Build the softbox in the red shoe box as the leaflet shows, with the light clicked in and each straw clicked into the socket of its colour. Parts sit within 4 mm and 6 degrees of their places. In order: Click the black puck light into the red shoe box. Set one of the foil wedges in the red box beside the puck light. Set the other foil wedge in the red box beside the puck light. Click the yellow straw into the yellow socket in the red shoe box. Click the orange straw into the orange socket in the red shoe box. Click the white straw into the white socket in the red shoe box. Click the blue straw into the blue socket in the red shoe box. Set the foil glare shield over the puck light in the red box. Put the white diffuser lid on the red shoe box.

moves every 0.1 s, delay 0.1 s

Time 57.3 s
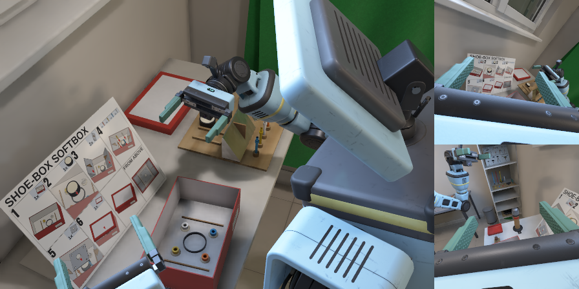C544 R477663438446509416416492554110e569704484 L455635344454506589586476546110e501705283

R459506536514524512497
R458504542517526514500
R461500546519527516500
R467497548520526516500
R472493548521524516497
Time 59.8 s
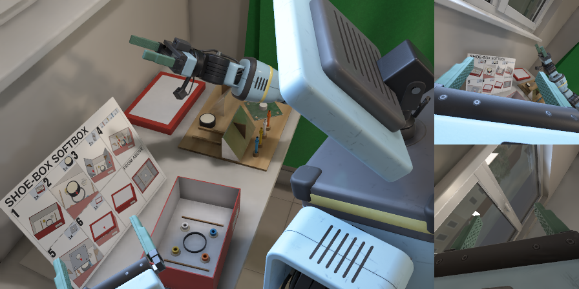C544 R451640477419455463543497410093e569686498 L455635344454506589586476546110e501705283

R497530483536501500500
R497536486535500498497
R497541490535500496500
R498544495536499495500
R499548502536499493500
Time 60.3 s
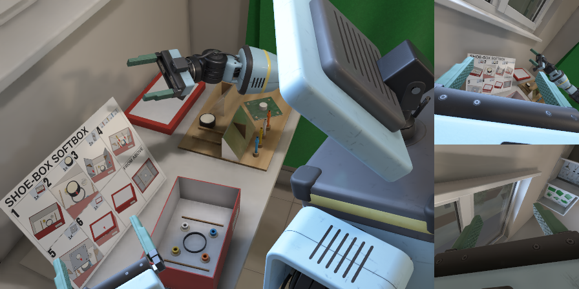C544 R449660471418491444544553428090e571674504 L455635344454506589586476546110e501705283

R500550507535499492500
R502551514534499490500
R505552520534499488496
R508551527533499487500
R511550533533499485500
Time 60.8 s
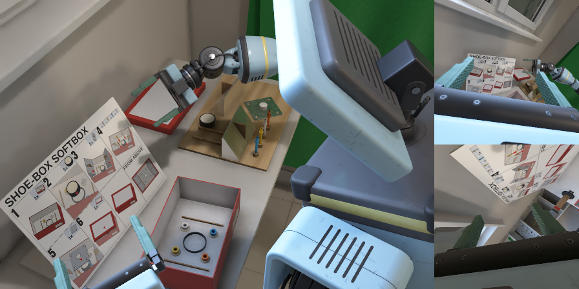C544 R452688480423542452558576473086e571658507 L455635344454506589586476546110e501705283

R515546537532500484500
R518541541530501483500
R522537545528501482500
R525531547527501481496
R529525549526503480500
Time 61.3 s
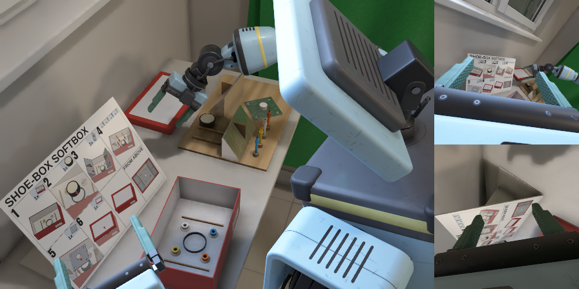C544 R463710503444582488581557512082e568644505 L455635344454506589586476546110e501705283

R532519549525504480500
R535513549524505479500e494489494
R536509548523505479500e494496495
R537510545521506480500e496505498
R534514539518506482497e496514500
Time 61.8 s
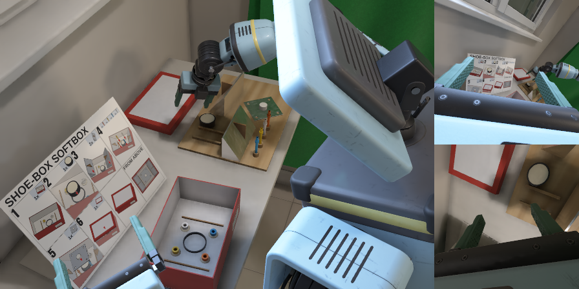C544 R482717530479593531597515521082e565640503 L455635344454506589586476546110e501705283

R524528525512505487497e492522498
R512536511506503493500
R504533503
R501527500
R500514499e499513500
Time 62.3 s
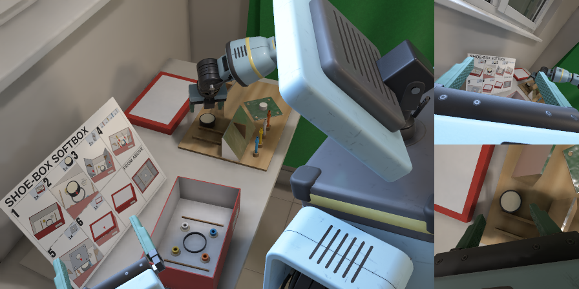C544 R489732538493590543599500517079e562650501 L455635344454506589586476546110e501705283

hold
hold
hold
hold
hold
R501506506
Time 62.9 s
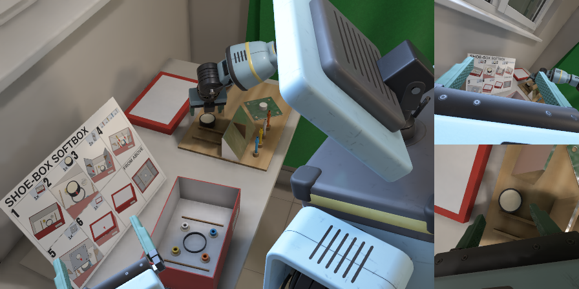C544 R489733537492590543599500517079e562652502 L455635344454506589586476546110e501705283

R501513513
R501518517500500499500
R501520517500500499491
R501521512
R501520505
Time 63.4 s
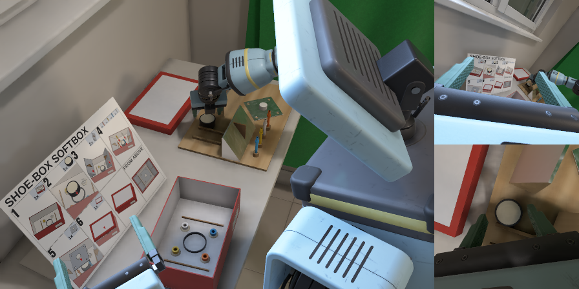C544 R490743545494590542599499517070e560661499 L455635344454506589586476546110e501705283

R500515501
R500510501
R500506500
R500504499
R500502500
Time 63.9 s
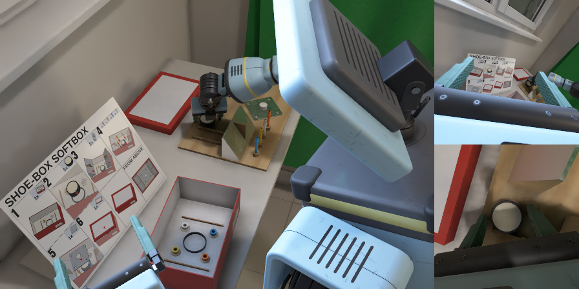C544 R490748545493590542599499517070e559666497 L455635344454506589586476546110e501705283

hold
hold
R500500500500500500460
R500500500500500500460
R500500500500500500460
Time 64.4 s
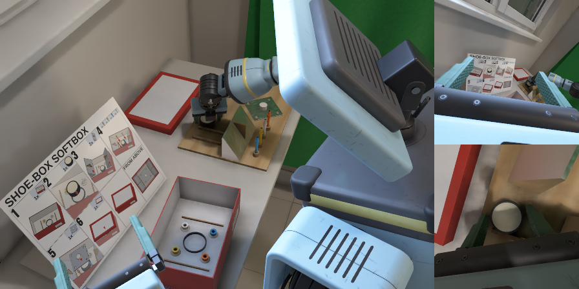C544 R490748545493590542599499517055e559666497 L455635344454506589586476546110e501705283

R500500500500500500460
R500500500500500500490
R500500500500500500490
R500500500500500500490
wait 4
R500487500
R500473499500499500500
R499459496500497501500
